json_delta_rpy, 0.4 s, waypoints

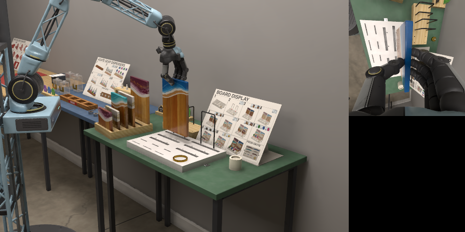R 755 66 344, 16 20 -97, 84 49 24, 10, tips 0 -18 176, 30 15 178, 0 15 178, -30 15 178. Base. Camera 505 -2070 812, 11 95 -29, 99 -12 0

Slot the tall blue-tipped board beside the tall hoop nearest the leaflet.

{"arm": {"position": {"x": 69.2, "y": -79.0, "z": -2.9}, "rotation": {"roll": 0.0, "pitch": -0.3, "yaw": 1.3}, "grip": 0.00, "thumb": {"thumb_x": 0.0, "thumb_y": 20.0, "thumb_z": -9.0}, "index": {"index_x": 0.0, "index_y": -11.0, "index_z": -3.0}, "middle": {"middle_x": 0.0, "middle_y": -9.4, "middle_z": -3.5}, "ring": {"ring_x": 0.0, "ring_y": -10.8, "ring_z": -4.0}}}
